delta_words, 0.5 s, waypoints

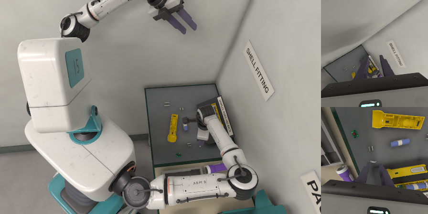R 263 990 435, 14 99 -1, 22 -2 97, 36. L 142 551 721, 70 71 9, 70 -65 -30, 40. Base. Camera 1043, 5 85 53, 100 -5 0

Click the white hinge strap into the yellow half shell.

R right 1 down 42 near 6 tipnear 1 ccw 1 tipright 1 L right 0 B500500500
